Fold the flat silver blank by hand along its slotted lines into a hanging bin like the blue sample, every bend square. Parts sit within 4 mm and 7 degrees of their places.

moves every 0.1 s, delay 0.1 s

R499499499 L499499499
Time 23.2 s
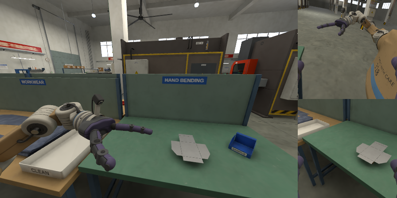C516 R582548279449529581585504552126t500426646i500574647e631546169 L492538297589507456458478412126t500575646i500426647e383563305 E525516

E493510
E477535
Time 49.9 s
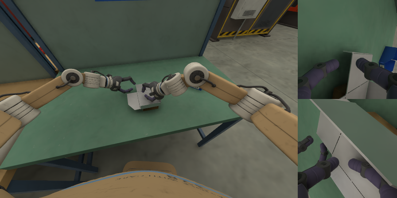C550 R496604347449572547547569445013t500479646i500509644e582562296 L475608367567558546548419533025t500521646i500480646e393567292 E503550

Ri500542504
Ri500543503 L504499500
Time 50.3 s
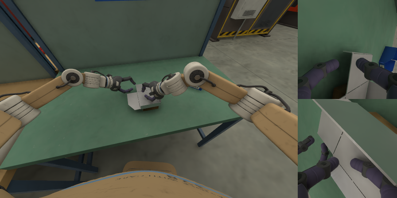C550 R496604347449572547547569445016t500479646i500512646e582562296 L475608367567558546548419533025t500521646i500480646e394567292 E503550

Ri500546502 L517499504499500500500
Ri500547501 L518498504
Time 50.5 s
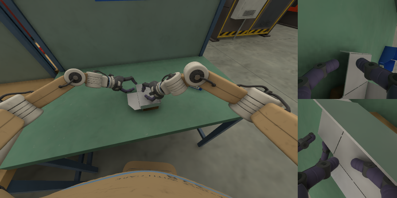C550 R496604347449572547547569445017t500479646i500513646e582562296 L478608368567558546548419533025t500521646i500480646e396567293 E503550

Ri500548501 L518497504
Ri500548501 L514494503500501500500
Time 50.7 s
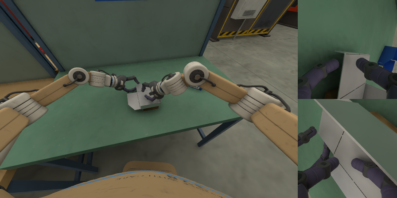C550 R496604347449572547546569445018t500479646i500514646e582562296 L481608369567559545548419534025t500521646i500480646e399567295 E503550

Ri500548501 L509490501500502500500
L504485500501503500500
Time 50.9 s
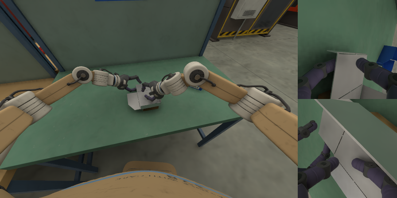C550 R495603347449572547546569445018t500479646i500514646e582562296 L484607370567559545548419533025t500521646i500480646e402567296 E503550

Ri500548501 L502483498501504499500
L501482497501505499500
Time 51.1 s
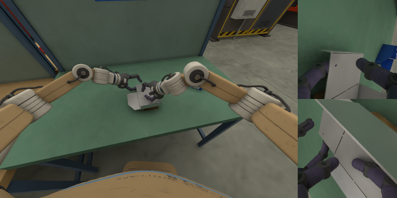C550 R495603347449572547546569445018t500479646i500514646e582562296 L485605370568559544549419532029t500521646i500475648e402565297 E503550

Ri500549501 L501481495501506499500i500511497
L502482492501506499500i500514496
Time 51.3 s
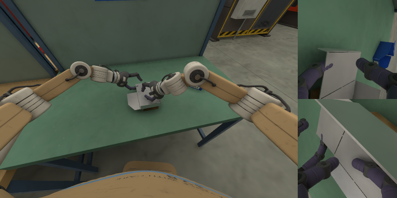C550 R495603347449572547546569445018t500479646i500514646e582562295 L485602369570558542549418530034t500521646i500470649e402564297 E503550

L502483491500506499500i500515496
L502484489500506499500i500516495
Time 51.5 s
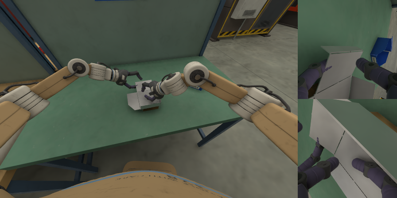C550 R495603347449572547546569445019t500479646i500514646e582562295 L486599368572557539550418527033t500521646i500471648e401563298 E503550

L503485488500507499500i500516495
L503487487500506499500i500516495
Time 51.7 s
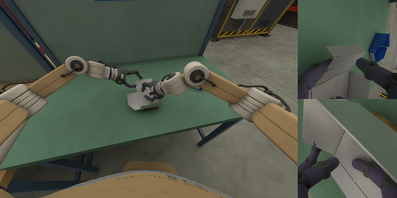C550 R495603346449572547546569445019t500479646i500514646e582562295 L486596366574556537550417525031t500521646i500474648e400561298 E503550

L503488487500506499500i500516495
Ri500550500 L503490487500506499500i500516495
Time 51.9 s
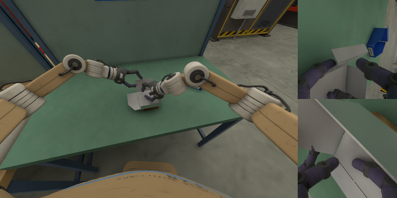C550 R495603346449572547546569445019t500479646i500514646e582562295 L486595364576555533550417522029t500521646i500476647e399560298 E503550

L504492487500505499500i500514496
L504494488499504499500i500512497
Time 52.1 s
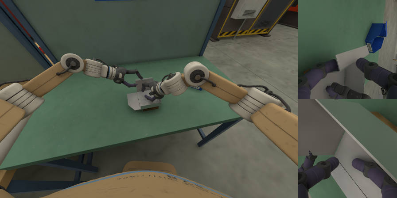C550 R496603346449572547546569445019t500479646i500515646e582562295 L487593362578554531551416519024t500521646i500481646e399560297 E503550

L504496488499504500500i500509497
L503497491i500507498
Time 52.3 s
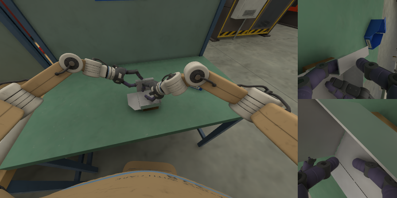C550 R496603347449572547546569445019t500479646i500515646e582562295 L487592360580554528550416518020t500521646i500485645e398560297 E503550

Li500504499
L502499496
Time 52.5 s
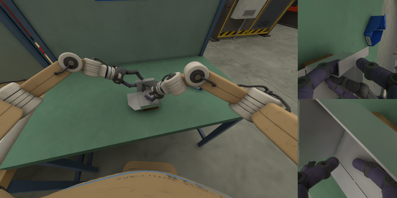C550 R496603347449572547546569445019t500479646i500515646e582562295 L487591359580554527551416517018t500521646i500486644e398559297 E503550

Li500502500
Li500501500
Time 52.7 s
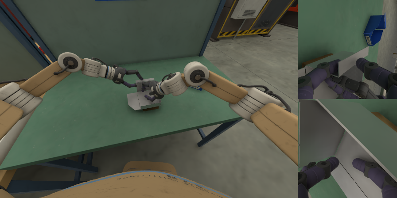C550 R496603347449572547546569445019t500479646i500515646e582562295 L487591359580554527551416517018t500521646i500486645e398559297 E503550

Li500500501
L499500498i500499500
L495500501i500498500
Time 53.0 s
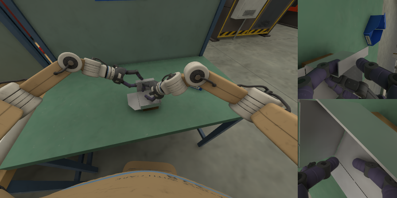C550 R496603347449572547546569445019t500479646i500515646e582562295 L487591359580554527551416517020t500521646i500485646e398559297 E503550

L487501501499498500500i500498500
L480501500499496501500i500496501
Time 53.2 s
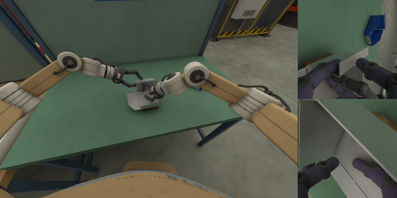C550 R495603347449572547546569445019t500479646i500515646e582562295 L486591359580554526551416517020t500521646i500484645e397559297 E503550

L475501498499495503500
L473501496499495504500i500497501
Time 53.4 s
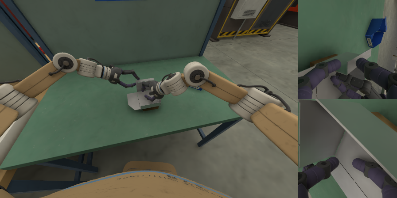C550 R495603347449572547546569445019t500479646i500515646e582562296 L481592359579554529551416519022t500521646i500482646e395559296 E503550

L478507496498494504500
L485516497498492504500
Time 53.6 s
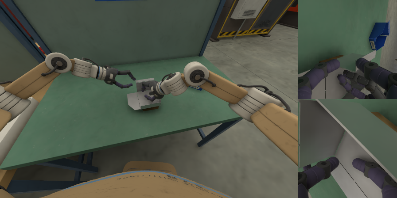C550 R495603347449572547546569445019t500479646i500515646e582562296 L475592359576557531553418522024t500521646i500481646e391559294 E503550

L491524499498491504500
L494528500498491504500
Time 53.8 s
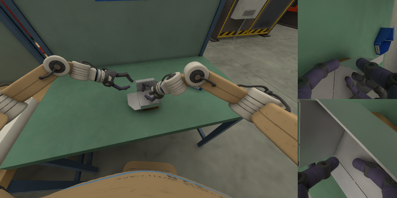C550 R495603347449572547546569445019t500479646i500515646e582562296 L472596359572559535553420526024t500521646i500480647e389560292 E503550

L496527499498491504500
L498522495498493503500
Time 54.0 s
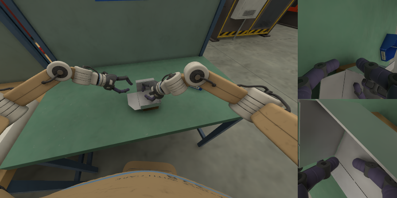C550 R495603347449572547546569445019t500479646i500515646e582562296 L471603359568562538554422531024t500521646i500480647e388562291 E503550

L501514488499495502500
L505506480
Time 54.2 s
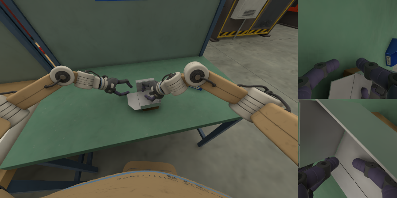C550 R495603347449572547546569445019t500479646i500515646e582562296 L470607358565564541554423535024t500521646i500480647e388564289 E503550

L509501474
L509498473
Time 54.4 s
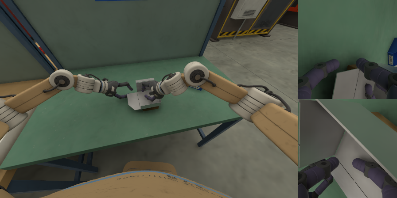C550 R495603347449572547546569445019t500479646i500515646e582562296 L471608353565564542553423535024t500521646i500480647e387566288 E503550

L508496478
L505492486
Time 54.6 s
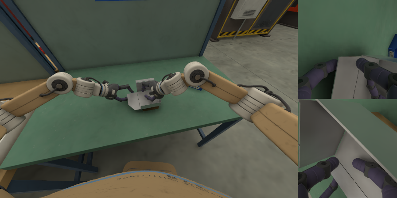C550 R495603347449572547546569445019t500479646i500515646e582562296 L473608348565564542553423535024t500521646i500480647e385567286 E503550

L502488494
L501486498
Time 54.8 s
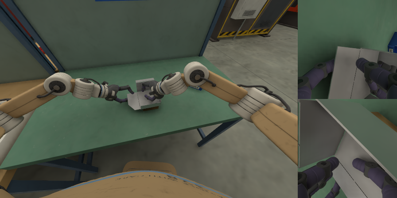C550 R495603347449572547546569445019t500479646i500515646e582562296 L474606346564564542554423535024t500521646i500480647e385566285 E503550

L502484500
L503482500i500506498
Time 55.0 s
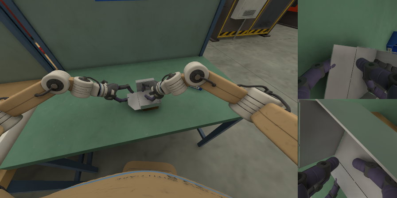C550 R495603347449572547546569445019t500479646i500515646e582562296 L474604346565564542554423535030t500521646i500474649e384565286 E503550

L505481500i500509497
L506482500i500512496
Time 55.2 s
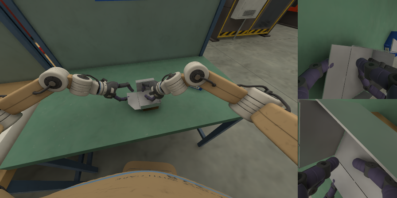C550 R495603347449572547546569445019t500479646i500515646e582562296 L474601346565564542553423535034t500521646i500471649e385564286 E503550

L508484500i500515495
L510485501i500517495
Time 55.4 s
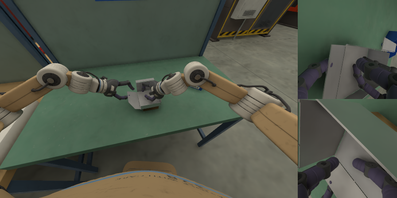C550 R496603347449572547546569445019t500479646i500515646e582562296 L475598346565564542554423535035t500521646i500470649e385563288 E503550

L512487501i500519494
L512488501i500519494
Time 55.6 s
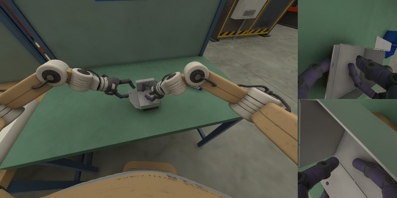C550 R496603347449572547546569445019t500479646i500515646e582562296 L477596347565564542554423535033t500521646i500471648e387561289 E503550

L513490501i500520494
L513491501i500521494
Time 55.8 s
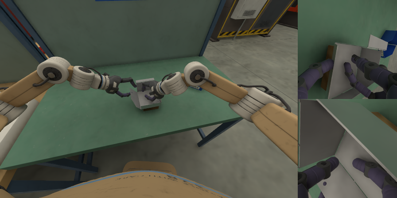C550 R496603347449572547546569445019t500479646i500515646e582562296 L479594347564564542554423535032t500521646i500473647e389561291 E503550

L512493501i500521494
L511494501500500500500i500521493
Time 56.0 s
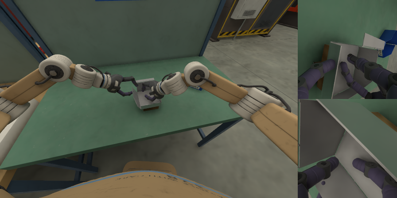C550 R496603347449572547546569445019t500479646i500515646e582562296 L481593347564564541554423535029t500521646i500475647e390560293 E503550

L509495501i500521493
Li500521493
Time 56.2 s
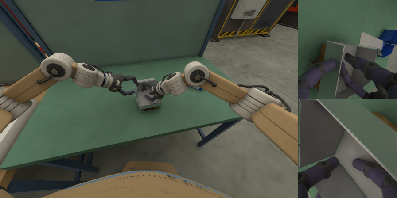C550 R496603347449572547546569445019t500479646i500515646e582562296 L482592348564565541554424535028t500521646i500477647e392559294 E503550

Li500520494
hold
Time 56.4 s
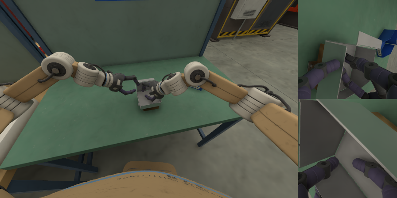C550 R496603347449572547546569445019t500479646i500515646e582562296 L483592348564565541554424535022t500521646i500483645e393559295 E503550

Li500513495
Li500510496
